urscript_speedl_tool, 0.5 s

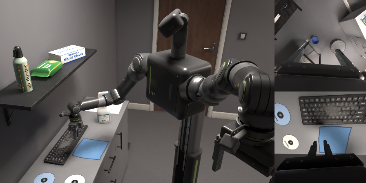R -373 965 1284, -3 100 -4, 11 4 99, 22. L 223 402 383, 0 100 0, -57 0 82, 110. Camera 1920, 1 45 89, 100 -2 0

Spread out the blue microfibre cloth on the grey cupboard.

speedl(in_tool([0.059, -0.012, 0.123, -0.06, -0.07, 0.17]), a=5) # right
rq_move(203) # right
speedl(in_tool([0.001, 0.000, 0.000, 0.00, 0.00, 0.00]), a=5) # left
rq_move(0) # left
